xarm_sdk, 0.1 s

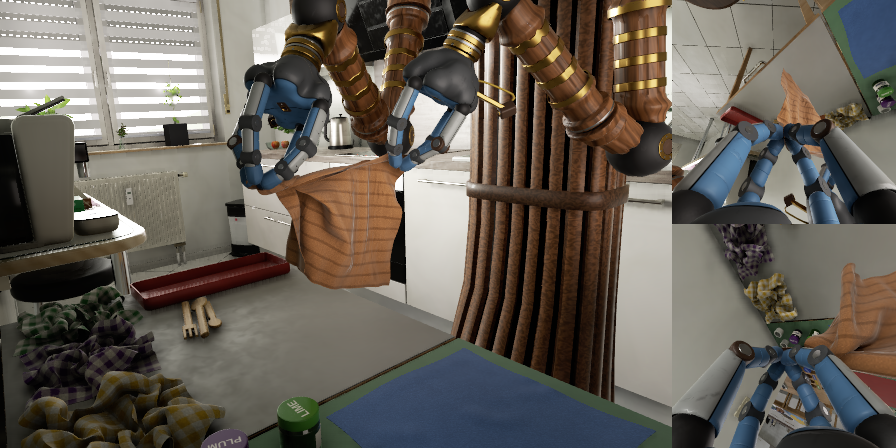R 728 86 1034, 54 21 -81, -42 90 -4, 7, tips 0 -14 177, 6 -1 174, 0 12 176, -11 1 176. L 468 87 1034, 37 -34 -86, 3 93 -36, 3, tips 0 11 177, 11 -2 177, 0 -11 177, -12 3 178. Base. Camera 1007 630 1100, -58 -79 -22, -80 60 -5
right.set_servo_cartesian([728.0, 86.5, 1033.7, -176.8, 35.7, -153.1])
right.set_gripper_position(30)
right.move_thumb(0.0, -14.1, 176.8)
right.move_index(6.3, -1.1, 173.9)
right.move_middle(0.4, 12.3, 175.7)
right.move_ring(-10.6, 1.4, 176.3)
left.set_servo_cartesian([468.0, 87.3, 1034.2, -157.6, 21.0, -173.4])
left.set_gripper_position(12)
left.move_thumb(0.0, 11.3, 176.9)
left.move_index(10.8, -1.8, 176.9)
left.move_middle(-0.2, -11.1, 177.4)
left.move_ring(-12.3, 2.7, 178.4)
base.move(0.0, 0.0, 0.0)

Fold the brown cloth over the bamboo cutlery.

right.set_servo_cartesian([728.4, 71.3, 1033.9, -171.7, 34.8, -144.6])
right.set_gripper_position(0)
right.move_thumb(0.0, -6.3, 172.6)
right.move_index(-1.7, -0.3, 168.7)
right.move_middle(0.4, 0.3, 168.7)
right.move_ring(1.6, 0.3, 168.7)
left.set_servo_cartesian([467.6, 72.8, 1033.9, -157.2, 21.4, -173.7])
left.set_gripper_position(0)
left.move_thumb(0.0, 3.3, 172.6)
left.move_index(-3.2, 0.3, 168.5)
left.move_middle(0.0, 4.0, 168.2)
left.move_ring(4.6, 0.2, 168.2)
base.move(0.2, 0.1, 0.0)
